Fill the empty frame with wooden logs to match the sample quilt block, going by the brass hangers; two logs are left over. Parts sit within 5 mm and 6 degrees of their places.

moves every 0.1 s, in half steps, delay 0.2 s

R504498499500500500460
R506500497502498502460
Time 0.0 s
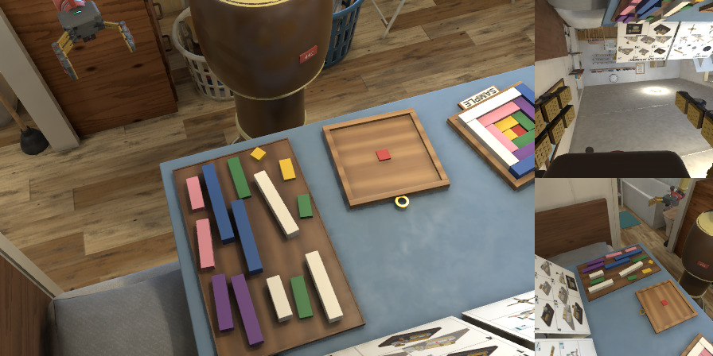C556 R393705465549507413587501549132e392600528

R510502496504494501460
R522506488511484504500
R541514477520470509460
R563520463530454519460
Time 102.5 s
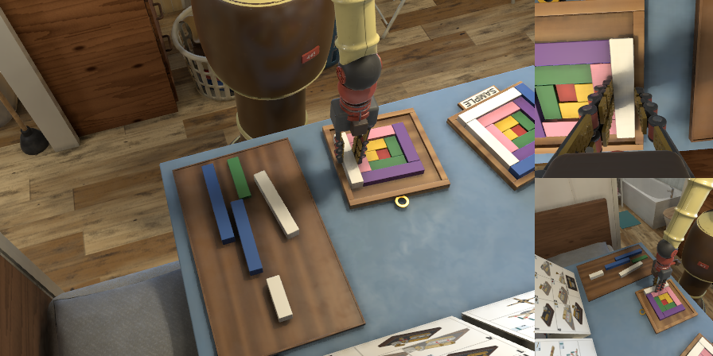C556 R531751428500600500402500479028e514586468

hold
R498496500500500500511
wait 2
R500496502
hold
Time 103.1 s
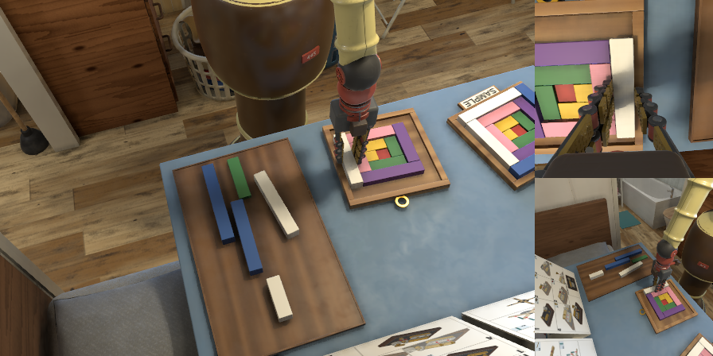C556 R530751428500600500402500479029e514587468

hold
hold
R498488502
R498476502
R498458502
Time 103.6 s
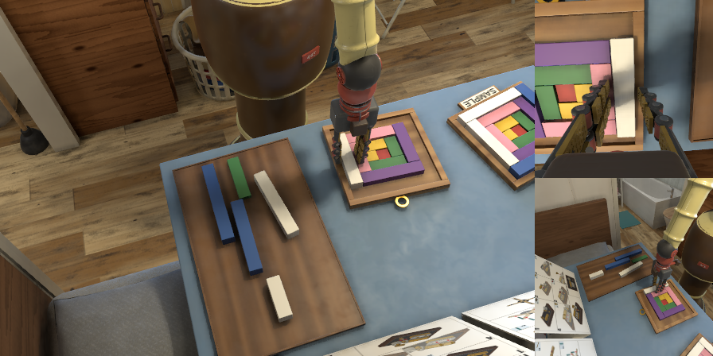C556 R531751428500600500402500479039e514587468

R498448502500500500504
R491442497498498500500
R483446495496498499500
R467456487487496496500
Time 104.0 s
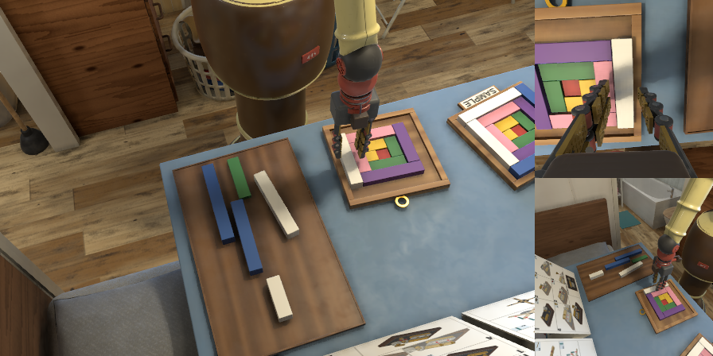C556 R530744428500600500402500479039e512581472

R456468479476494492500
R452482478464494492500
R452492480456494491500
R456496479452492490500
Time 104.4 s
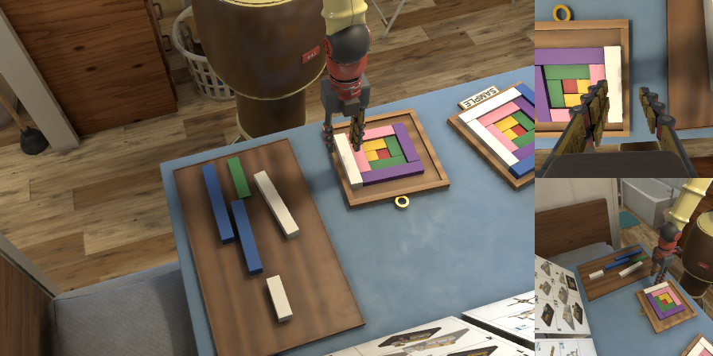C556 R525735425503599490403501476043e506574479

R449496474442492493500
R432494467435494497500
R424494468445494497500
R428496469463490496500
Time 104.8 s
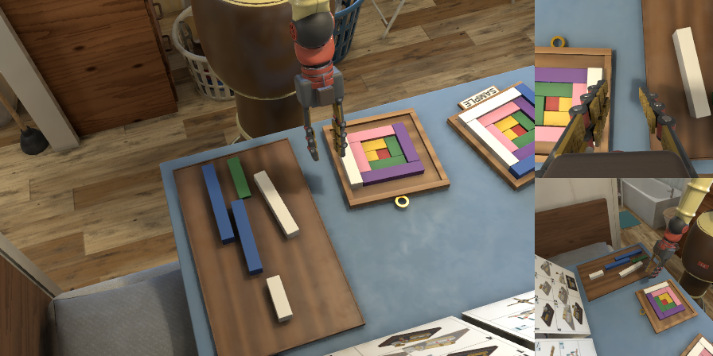C556 R515734419512590457404498471043e498575486

R432502467482488491500
R432508471496486488500
R433516473504486487500
R437524476505488491500
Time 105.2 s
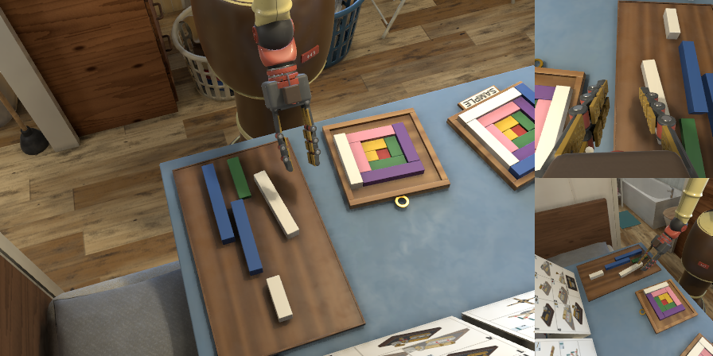C556 R500734413519573435406494466043e486582483

R448530482501492496500
R464530488500494500500
R479528495498498502500
R489524498
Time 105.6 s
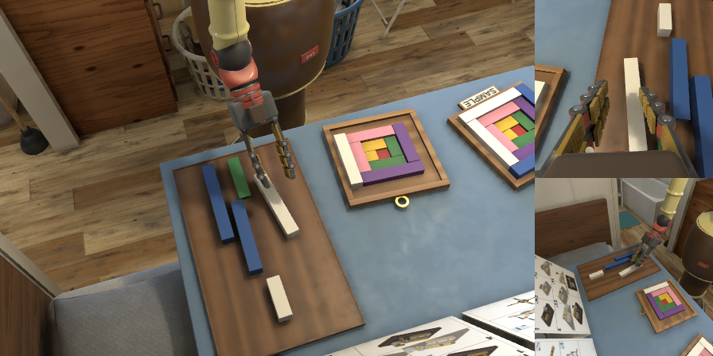C556 R488739407530573439410501457043e472587474

R496520503
R498510502
R500504502500500502500
hold
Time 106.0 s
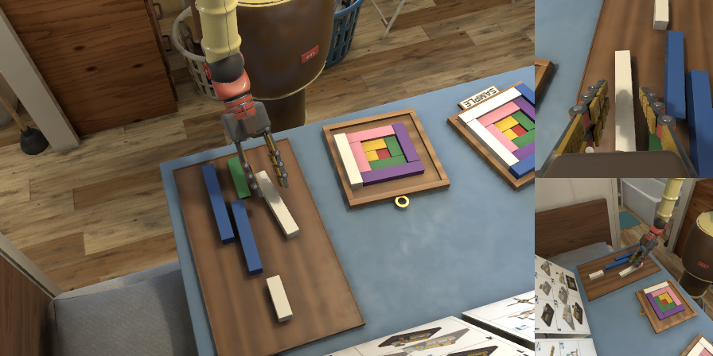C556 R485745405530573439410501456043e469593470

hold
hold
hold
hold
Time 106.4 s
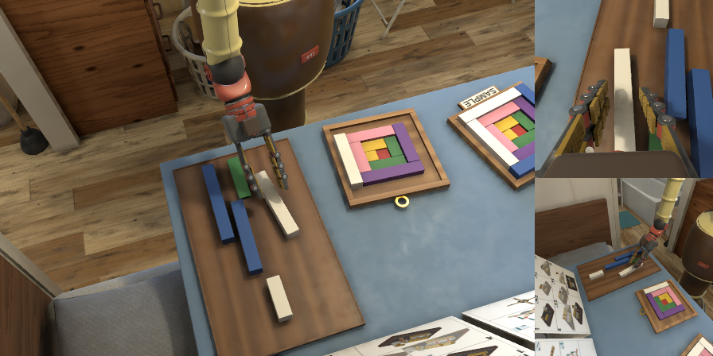C556 R485746405530573439410500456043e469594470

R501496504
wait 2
R501496504
hold
R501498504
R500506502
R500512502
R501518504
R501518504
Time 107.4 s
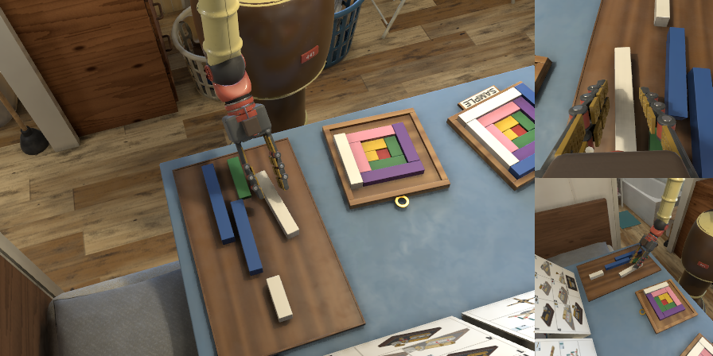C556 R485747406530573439410500456043e469594470

R501514504
R500508502
hold
hold
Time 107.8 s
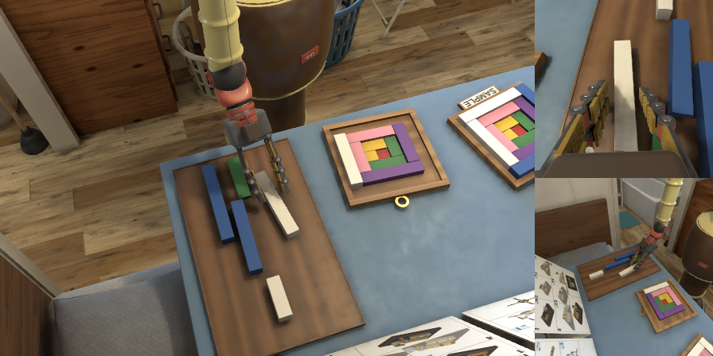C556 R485752406530573439410500456043e469598468

R500496502
hold
R500496502500500500476
hold
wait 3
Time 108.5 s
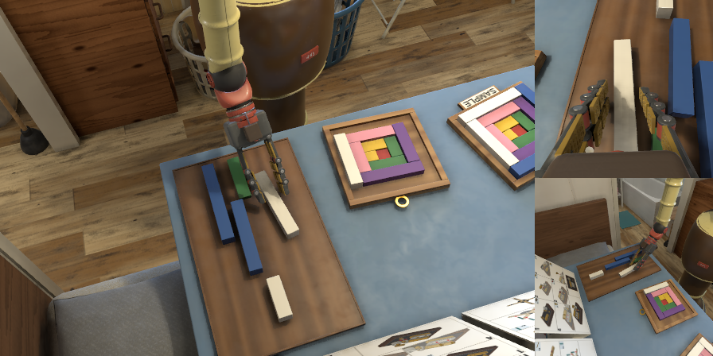C556 R485752406530574439410500456043e469599467

hold
hold
hold
hold
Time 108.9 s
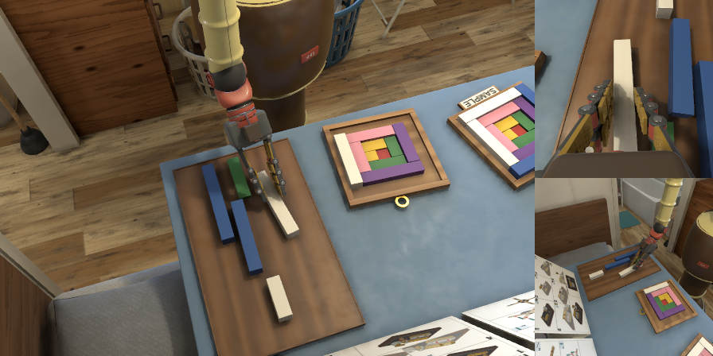C556 R485752406530574439410500456029e468598467

R500488502
R500478502
R500462502
R501454504
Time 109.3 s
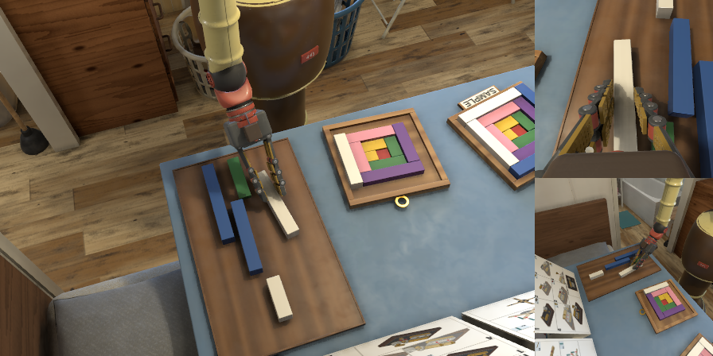C556 R485751406530574439410500456028e469598468

R503448508500498500500
R510452513500492500500
R524460522498480500500
R539472538500468498500
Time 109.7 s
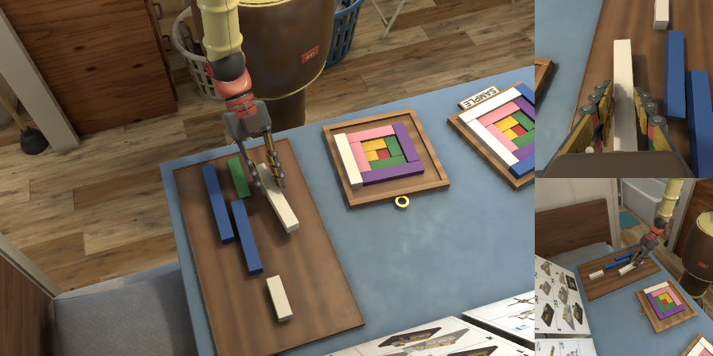C556 R485743406530574439410500456028e470591472

R556484556500452498500
R573494573500440500500
R583498586500432500500e503502493
R588498589500426498500e510504488
